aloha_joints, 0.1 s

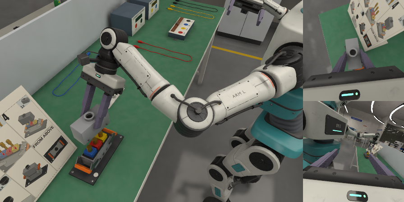R joints 30 55 -19 104 -33 87 -76, 341 -147 308, -33 94 -7, 93 33 14, 128. L joints 61 71 -43 82 -134 111 90, 429 655 199, -5 50 -86, 99 11 0, 50. Torso joints 370. Base. Camera 4 877 753, 45 -54 -71, -74 -67 4
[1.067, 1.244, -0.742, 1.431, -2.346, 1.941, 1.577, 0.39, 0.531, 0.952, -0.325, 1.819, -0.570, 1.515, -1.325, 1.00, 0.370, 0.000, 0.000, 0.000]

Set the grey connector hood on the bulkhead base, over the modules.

[1.101, 1.195, -0.818, 1.337, -2.363, 1.952, 1.714, 0.31, 0.530, 0.952, -0.324, 1.819, -0.569, 1.516, -1.326, 1.00, 0.370, 0.000, 0.000, 0.000]
